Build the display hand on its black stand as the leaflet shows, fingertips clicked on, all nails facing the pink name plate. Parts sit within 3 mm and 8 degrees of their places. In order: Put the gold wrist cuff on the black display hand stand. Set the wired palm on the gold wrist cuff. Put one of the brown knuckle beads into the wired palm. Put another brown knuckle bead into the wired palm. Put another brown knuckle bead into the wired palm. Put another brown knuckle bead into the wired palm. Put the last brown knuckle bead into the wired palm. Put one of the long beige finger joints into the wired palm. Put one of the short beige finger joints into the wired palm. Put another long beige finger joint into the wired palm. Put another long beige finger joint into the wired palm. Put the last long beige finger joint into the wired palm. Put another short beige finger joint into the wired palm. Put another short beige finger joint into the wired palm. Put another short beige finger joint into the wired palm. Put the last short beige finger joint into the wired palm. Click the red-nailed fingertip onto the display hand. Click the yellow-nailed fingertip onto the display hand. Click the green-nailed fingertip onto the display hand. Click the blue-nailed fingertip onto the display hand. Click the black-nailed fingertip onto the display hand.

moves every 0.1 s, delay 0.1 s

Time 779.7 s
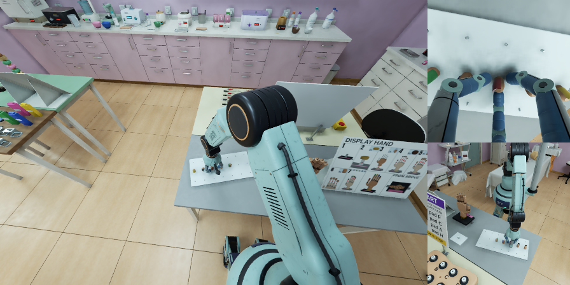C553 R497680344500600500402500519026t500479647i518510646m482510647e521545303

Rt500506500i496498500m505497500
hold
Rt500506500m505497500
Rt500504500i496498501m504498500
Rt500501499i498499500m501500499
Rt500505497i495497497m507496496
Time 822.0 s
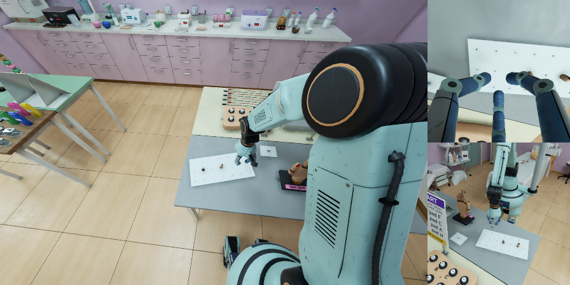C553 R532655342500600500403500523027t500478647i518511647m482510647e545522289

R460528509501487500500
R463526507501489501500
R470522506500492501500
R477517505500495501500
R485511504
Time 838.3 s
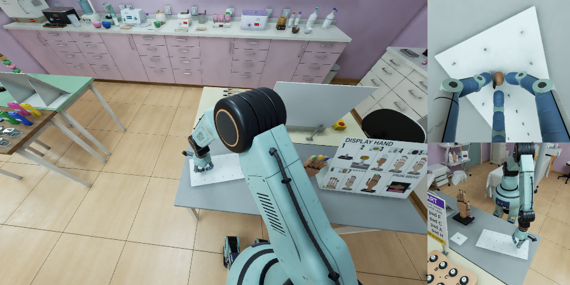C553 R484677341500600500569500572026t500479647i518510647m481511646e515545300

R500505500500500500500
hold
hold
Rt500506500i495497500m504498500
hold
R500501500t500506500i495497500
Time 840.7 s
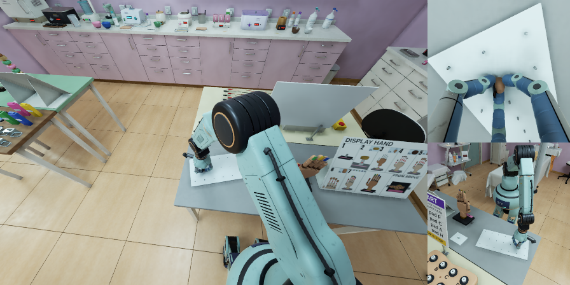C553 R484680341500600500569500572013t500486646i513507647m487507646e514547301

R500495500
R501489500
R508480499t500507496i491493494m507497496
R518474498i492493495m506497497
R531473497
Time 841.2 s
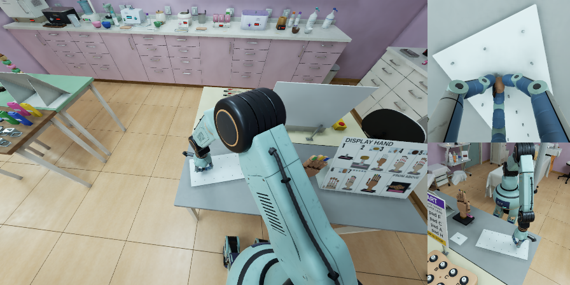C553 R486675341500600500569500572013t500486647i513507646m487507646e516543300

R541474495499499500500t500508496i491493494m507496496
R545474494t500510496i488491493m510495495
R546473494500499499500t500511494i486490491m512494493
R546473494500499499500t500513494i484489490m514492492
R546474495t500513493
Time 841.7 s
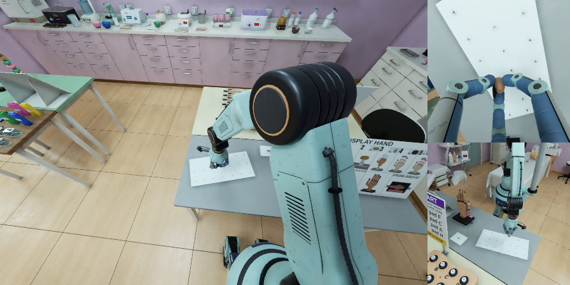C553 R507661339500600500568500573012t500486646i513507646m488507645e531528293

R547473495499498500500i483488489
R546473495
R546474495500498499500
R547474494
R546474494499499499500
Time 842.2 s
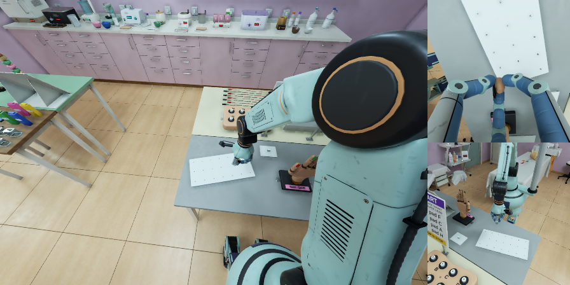C553 R532646336499600500566500575012t500486646i512507646m488507645e545517282

R546474495499498499500
R546474495
R547473495500498499500
R546474495
R546474495500499499500
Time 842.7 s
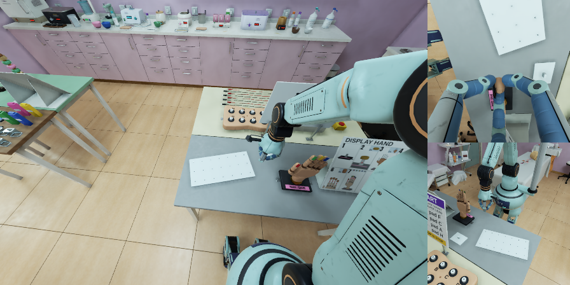C553 R558632333499600500564500577012t500486646i512507646m488507645e555510269

R547473495499498499500
R547473495
R547474495500499499500
R547474496500499499500
R547474495499498499500
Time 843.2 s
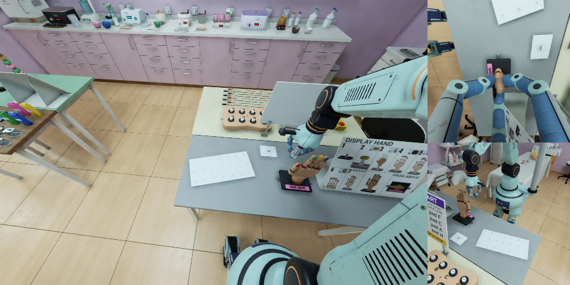C553 R583617329499600501562500579012t500486646i512507646m488507645e560507261

R547475495
R548478495
R546483496500499500500
R539493496
R532505496t500511495i486489491m511494494
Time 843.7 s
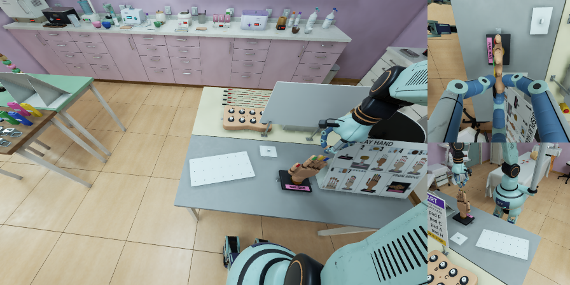C553 R606605327500600500560500580012t500486646i512507646m488507645e565507261

R521518497t500512494i485488490m513493493
R511525499500499499500t500509496i489491493m508495495
R504522500
R501514500m508495496
R500506500
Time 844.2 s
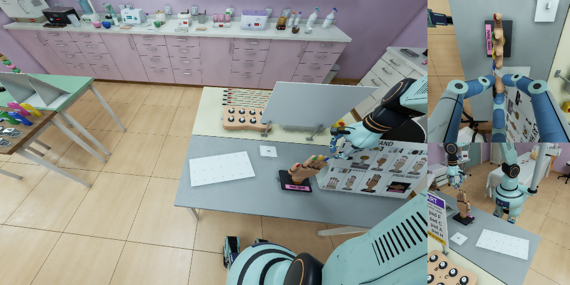C553 R619613325499600500559500581012t500486646i513507646m488507645e571510266

hold
hold
hold
R500501500
R500502500
R500504499
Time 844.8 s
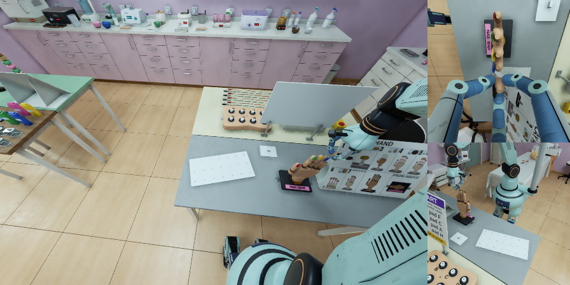C553 R619614326500600500559500581013t500486646i513507646m487507645e572510266

R500505499
R500505499
R500505500
R500506500500501500500
R500506500501501500500
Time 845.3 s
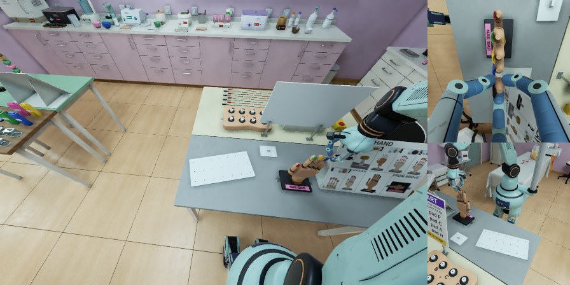C553 R619617325500600500559500581013t500486646i513507646m487507645e572511267

R500505500
R500505500
R500505500
R500505500
R500505500501500501500
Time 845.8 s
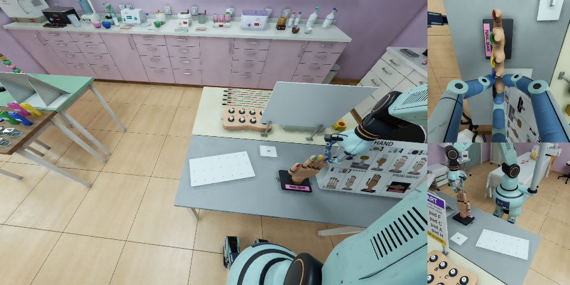C553 R619620325500600501559499581013t500486646i513507646m487507645e573512268

R500505500
R500506499
R500506500
R500505500
R500504500
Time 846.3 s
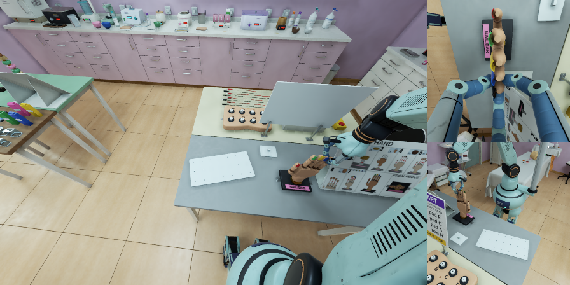C553 R619623325499600502559499580013t500486646i513507646m487507645e574512269

R500504500
R500503500
R500503500
R500503500
hold
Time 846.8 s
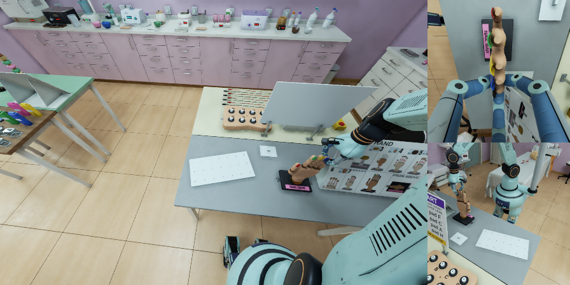C553 R619625325499600502559499580013t500486646i513507646m487507645e575513269

Rt501510495i488491492m509495495
Rt501512494i486490491m511494494
Rt501513494i484489490m513493493
hold
R500502500t501513493m513492492
R500504500500501500500
R500505500t501513494m512492493
R500506500t501513494
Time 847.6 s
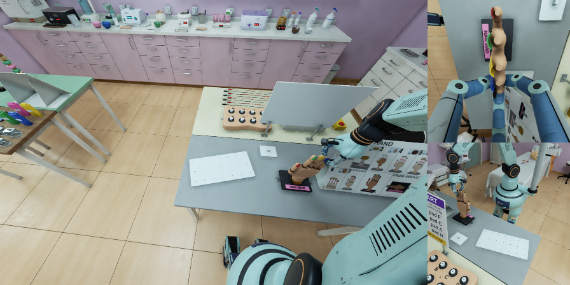C553 R619626325499600502560499580012t500487646i513507646m488507645e575513270

R500507500t501513493i483488489m513492492
R499509500
R499509500
R500509500
R500507500t501515493i482487488m515492492
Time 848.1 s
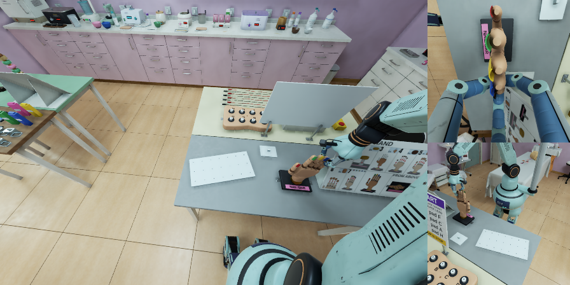C553 R619627326499600502560499580012t500487646i512507646m488507645e575513271

Rt501515493
Rt501515493m516492492
Rt501515492m516492491
hold
R500500501500500500500
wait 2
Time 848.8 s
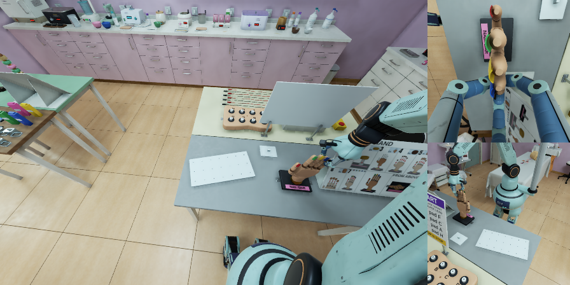C553 R619627326499600502560498580011t500487646i512507646m488507645e575513271

hold
R500500500
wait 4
Rt500508496i490494494m508495496
Rt500501500i499500500m501500500
Rt500498500i502501500m498501500
Rt500496500i503502500m497502500
Rt500496500i503501500m497502500
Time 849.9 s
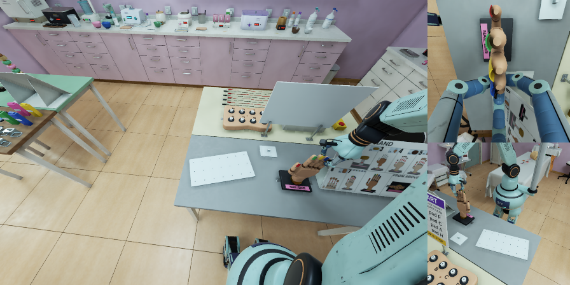C553 R619627326499600502560498580015t500485646i514508646m487508645e575513271

Rt500497500
Rm500500499
Rt500498500i502501500m499500500
R500499500t500498500i502502500m498500501
R499497499t500498500
R499488499499500500500m498501501
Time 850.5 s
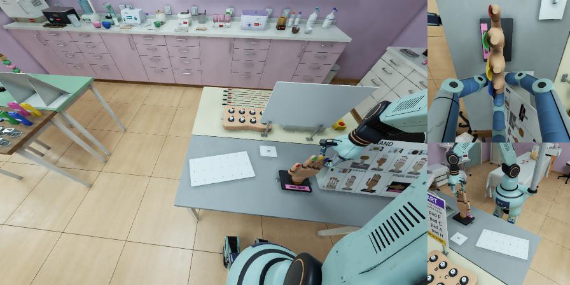C553 R619627326499600502560499580023t500480646i518509646m484510645e575513271

R499474499
R498465499500491500500t500487500i511506500m489507500
R495464498500477500500t500483500i515509500m485509500
R492469498500468500500
R491474498500465500500t500493500
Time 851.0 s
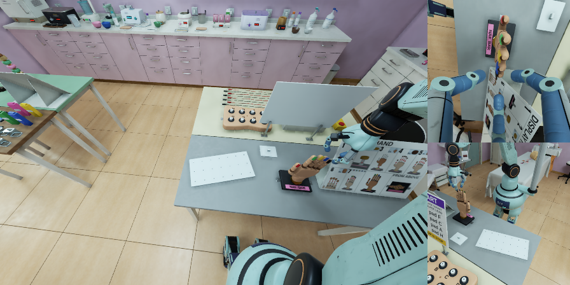C553 R617612325499600502540499591050t500466646i528516646m472516646e571510265

R492477498499464500500
R493478498499464499500
R493478498500464499500
R492479498500464500500
R492479498499465500500
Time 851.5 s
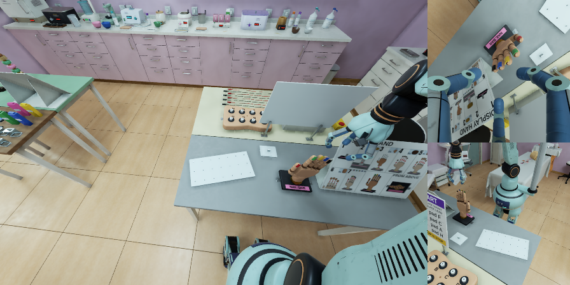C553 R613599323500600501474499596060t500462646i533519646m467519646e565506258

R492477498499464500500
R492476498499467500500
R492477497500471500500
R493480498500479500500
R495485499500489500500
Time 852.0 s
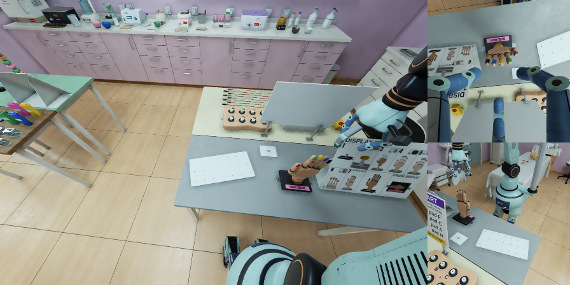C553 R608587322500600501424500564060t500462646i533519646m467519646e561504253

R497491499499495500500
hold
hold
hold
hold
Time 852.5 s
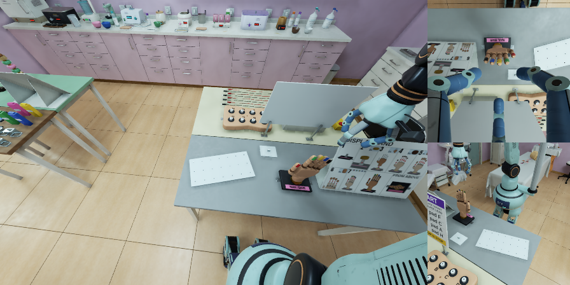C553 R607584322501600500419501559060t500462646i533519646m467519646e560504251

hold
hold
hold
hold
hold
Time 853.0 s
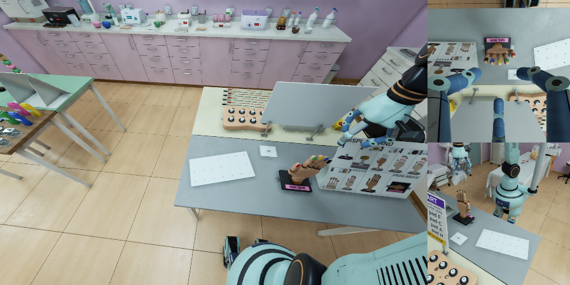C553 R607584322501600500419501559060t500462646i533519646m467519646e560504252

done
